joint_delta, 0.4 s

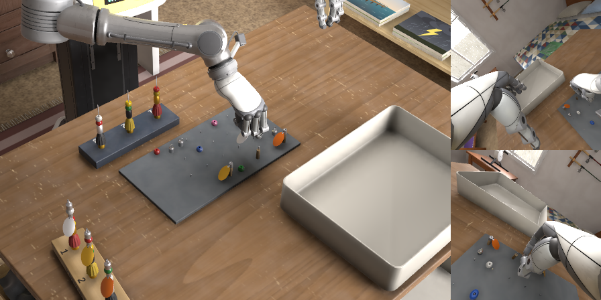R joints 99 45 -87 81 -103 57 -121, 727 -31 82, 2 7 -100, 99 12 3, 0, tips 18 40 122, 19 62 124, 7 47 75, -10 45 67. L joints 99 54 -55 100 77 -98 65, 678 136 323, 0 0 -100, -100 0 0, 104, tips 9 10 133, 25 -112 135, 6 -113 135, -11 -113 131. Torso joints 571. Camera 1686 -809 1203, -58 43 -69, 56 83 5

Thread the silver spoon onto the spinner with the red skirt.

R548620503673520543554500t500502499i501497499m500500500r500500500 L501499500498500500499500 T499
